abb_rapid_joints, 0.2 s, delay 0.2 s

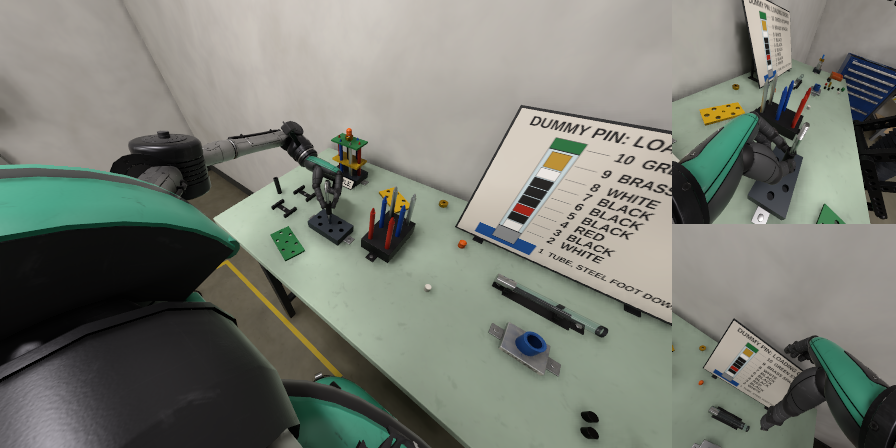R joints 122 25 -78 72 -100 95 -134, 564 -88 1314, 0 0 -100, 100 0 0, 96, tips 15 -12 123, 21 106 124, 4 106 125, -13 107 122, -28 104 102. L joints 71 64 -81 57 145 -94 -48, 425 360 944, -61 -48 -63, -62 79 0, 4, tips 15 -32 124, 16 -57 126, 7 -45 63, -10 -43 56, -22 -42 51. Torso joints 286. Base. Head 39 43. Camera 100 52 1341, 51 45 -73, 62 -78 -5
T_ROB_R: MoveAbsJ [122.4,25.0,-77.9,72.4,-100.5,95.3,-134.0], vmax, fine, tool0;
T_ROB_R: g_MoveTo 96.0;
T_ROB_R: Set_thumb [14.9,-12.0,123.1];
T_ROB_R: Set_index [21.1,105.6,124.2];
T_ROB_R: Set_middle [3.9,106.3,125.3];
T_ROB_R: Set_ring [-12.5,106.7,121.6];
T_ROB_R: Set_little [-28.2,104.4,102.2];
T_ROB_L: MoveAbsJ [71.0,63.7,-81.3,56.7,145.0,-94.3,-47.9], vmax, fine, tool0;
T_ROB_L: g_MoveTo 3.7;
T_ROB_L: Set_thumb [15.4,-32.3,124.5];
T_ROB_L: Set_index [15.9,-57.0,126.0];
T_ROB_L: Set_middle [6.8,-45.0,62.9];
T_ROB_L: Set_ring [-10.4,-43.0,55.6];
T_ROB_L: Set_little [-21.9,-41.8,51.0];
Set_torso [286.0];
Set_base [0.0,0.0,0.0];
Set_head [38.7,43.3];

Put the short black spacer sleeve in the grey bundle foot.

T_ROB_R: MoveAbsJ [122.4,25.0,-77.8,72.3,-100.4,95.3,-134.0], vmax, fine, tool0;
T_ROB_L: MoveAbsJ [67.4,60.5,-81.1,51.9,144.4,-93.4,-52.2], vmax, fine, tool0;
T_ROB_L: g_MoveTo 0.0;
T_ROB_L: Set_thumb [17.0,-44.2,120.9];
T_ROB_L: Set_index [17.7,-46.1,122.3];
T_ROB_L: Set_middle [6.7,-45.0,62.9];
T_ROB_L: Set_ring [-10.6,-43.4,55.3];
T_ROB_L: Set_little [-21.5,-41.7,51.1];
Set_base [0.2,0.0,0.0];
